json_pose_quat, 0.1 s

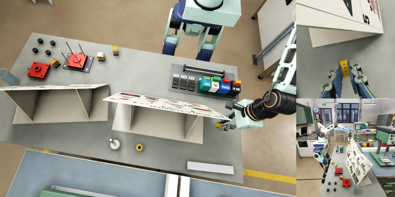R 612 134 68, 3 -15 -99, -100 -9 -1, 15. Base. Camera 848 -194 778, -39 -1 -92, -16 98 5
{"arm": {"position": [0.612, 0.134, 0.068], "rotation": [0.047, 0.734, -0.674, 0.061], "gripper": 0.015}, "base": [0.000, 0.000, 0.000]}

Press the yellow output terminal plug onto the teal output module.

{"arm": {"position": [0.579, 0.139, 0.105], "rotation": [0.053, 0.732, -0.677, 0.059], "gripper": 0.000}}
